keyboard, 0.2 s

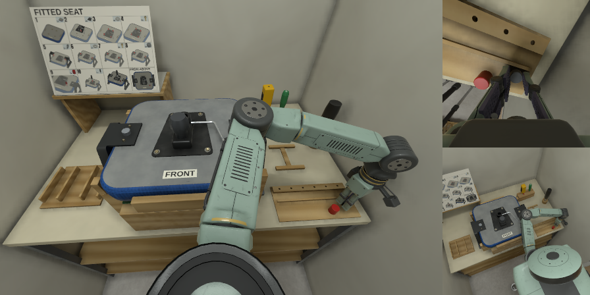R 435 578 289, 5 100 0, 92 -5 39, 24. Base. Head -4 47. Camera 1328, 0 73 68, 100 0 0

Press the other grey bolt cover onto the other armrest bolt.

> r6 x9
